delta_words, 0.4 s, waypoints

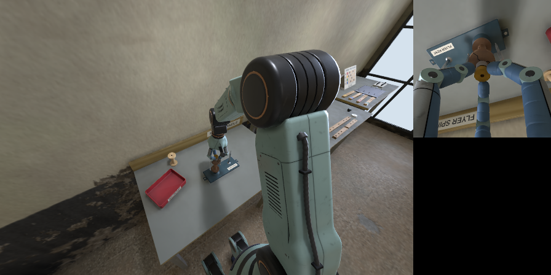R 50 566 466, -1 100 1, -94 -1 33, 23, tips 0 -20 146, 18 6 143, -16 12 145. Base. Head -32 43. Camera 735, 0 68 73, 100 0 0

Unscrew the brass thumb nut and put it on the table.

R away 1 tipnear 1 cw 51 tipleft 1 close 1t500500500i497502500m501499500 B500500500 E500500
